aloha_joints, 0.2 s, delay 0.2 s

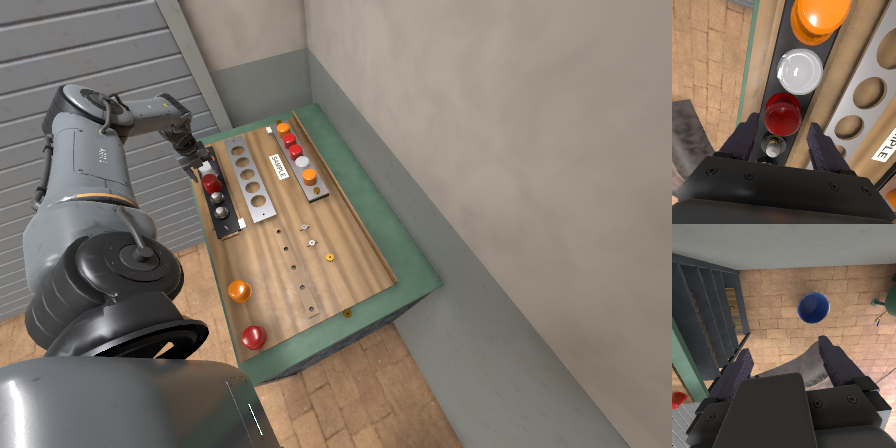R joints -36 132 16 130 -49 9 153, 363 -336 267, 0 0 -100, 0 -100 0, 94. L joints 32 90 -87 50 -42 32 -29, 150 832 102, 0 0 -100, 100 -5 0, 68. Torso joints 596. Base. Head 55 61. Camera 197 54 831, 27 40 -87, 82 -57 0
[0.561, 1.579, -1.523, 0.866, -0.741, 0.564, -0.505, 0.72, -0.621, 2.296, 0.286, 2.272, -0.860, 0.164, 2.668, 1.00, 0.596, 0.000, 0.000, 0.000, 0.968, 1.065]

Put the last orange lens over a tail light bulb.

[0.567, 1.590, -1.514, 0.875, -0.761, 0.563, -0.516, 0.72, -0.621, 2.296, 0.286, 2.272, -0.860, 0.164, 2.668, 1.00, 0.596, 0.000, 0.000, 0.000, 0.968, 1.065]
